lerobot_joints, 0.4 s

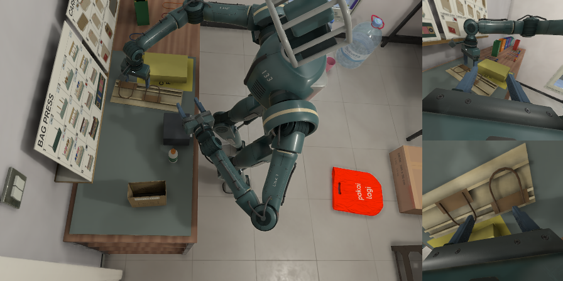R joints 80 21 -90 60 83 -81 -30, 586 -146 55, 2 1 -100, 94 -34 1, 84. L joints 33 64 -55 132 100 -12 138, 379 53 207, 36 -92 -14, -93 -36 -5, 64. Torso joints 385. Base. Camera 458 657 1259, -14 -39 -91, -99 7 12
{"right_j1.pos": 79.6, "right_j2.pos": 21.2, "right_j3.pos": -90.1, "right_j4.pos": 60.4, "right_j5.pos": 83.3, "right_j6.pos": -80.7, "right_j7.pos": -30.3, "right_grip.pos": 76, "left_j1.pos": 32.9, "left_j2.pos": 63.5, "left_j3.pos": -55.4, "left_j4.pos": 132.5, "left_j5.pos": 99.5, "left_j6.pos": -11.9, "left_j7.pos": 137.9, "left_grip.pos": 58, "t1.pos": 385.5, "forward.pos": 0.0, "left.pos": 0.0, "turn_left.pos": 0.0}

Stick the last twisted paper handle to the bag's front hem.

{"right_j1.pos": 79.5, "right_j2.pos": 18.9, "right_j3.pos": -90.3, "right_j4.pos": 55.4, "right_j5.pos": 83.6, "right_j6.pos": -81.3, "right_j7.pos": -43.3, "right_grip.pos": 77, "left_j1.pos": 25.8, "left_j2.pos": 64.7, "left_j3.pos": -48.7, "left_j4.pos": 131.8, "left_j5.pos": 115.1, "left_j6.pos": -13.9, "left_j7.pos": 123.4, "left_grip.pos": 58, "t1.pos": 386.2, "forward.pos": 0.0, "left.pos": 0.2, "turn_left.pos": 0.0}
